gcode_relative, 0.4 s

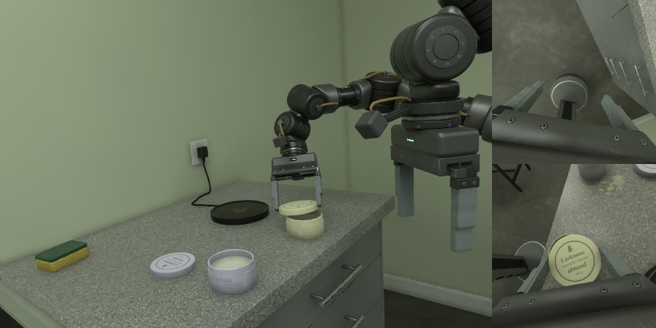R 602 -366 70, 12 56 -82, 94 -32 -9, 92. L 524 60 163, 0 0 -100, 0 -100 0, 110. Camera 780 485 343, -7 -98 -19, -99 9 -9

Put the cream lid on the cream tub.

T1 G91 G1 X-8.1 Y15.8 Z-3.5 A0.1 B0.3 C0.0 S78.0
